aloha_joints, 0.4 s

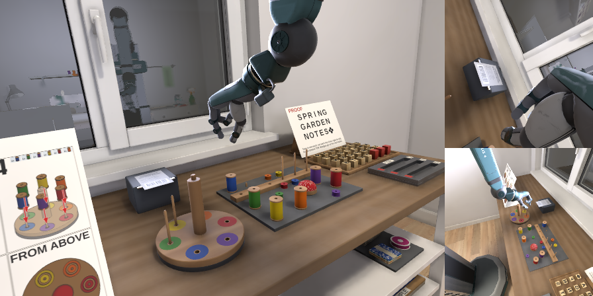R joints -17 63 109 -46 -21, 602 171 200, 36 -11 -93, 80 55 24, 6, tips 15 32 124, 15 62 125, 6 44 74. Torso joints 863. Base. Camera 97 427 323, 87 -42 -26, -45 -89 -9
[-0.301, 1.103, 1.910, -0.807, -0.363, 0.07, 0.015, 0.032, 0.124, 0.015, 0.062, 0.125, 0.006, 0.044, 0.074, 0.863, 0.000, 0.000, 0.000]

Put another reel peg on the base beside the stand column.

[-0.119, 1.109, 1.872, -0.769, -0.366, 0.07, 0.015, 0.032, 0.124, 0.015, 0.063, 0.125, 0.006, 0.044, 0.074, 0.863, 0.000, 0.000, 0.000]
